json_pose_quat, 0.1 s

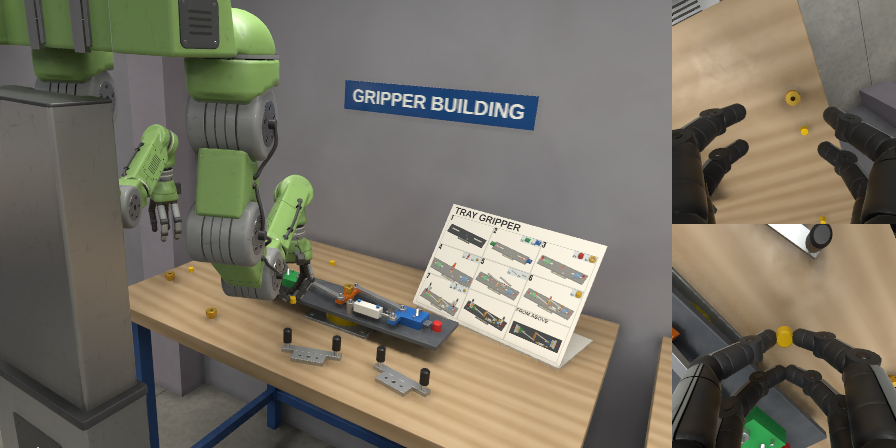R 437 -40 946, 1 1 -100, -80 60 0, 11, tips 18 -13 147, 18 15 146, -18 7 146, -18 -5 146. L 427 401 1010, 0 0 -100, 39 92 0, 66, tips 18 41 147, 18 -41 147, -18 -41 147, -18 41 147. Base. Camera -524 -773 1534, 80 51 -32, 55 -84 4
{"right": {"position": [0.437, -0.040, 0.946], "rotation": [0.004, -0.445, 0.895, 0.002], "gripper": 0.011, "thumb": [0.018, -0.013, 0.147], "index": [0.018, 0.015, 0.146], "middle": [-0.018, 0.007, 0.146], "ring": [-0.018, -0.005, 0.146]}, "left": {"position": [0.427, 0.401, 1.010], "rotation": [0.001, 0.199, 0.980, 0.001], "gripper": 0.066, "thumb": [0.018, 0.041, 0.147], "index": [0.018, -0.041, 0.147], "middle": [-0.018, -0.041, 0.147], "ring": [-0.018, 0.041, 0.147]}, "base": [0.000, 0.000, 0.000]}

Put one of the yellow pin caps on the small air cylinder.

{"right": {"position": [0.453, -0.065, 0.965], "rotation": [0.000, -0.574, 0.819, 0.002], "gripper": 0.000, "thumb": [0.018, -0.005, 0.144], "index": [0.018, 0.004, 0.143], "middle": [-0.018, -0.001, 0.142], "ring": [-0.018, 0.004, 0.142]}, "left": {"position": [0.428, 0.401, 1.010], "rotation": [0.000, 0.199, 0.980, 0.001], "gripper": 0.067, "index": [0.018, -0.042, 0.147], "middle": [-0.018, -0.042, 0.147]}}
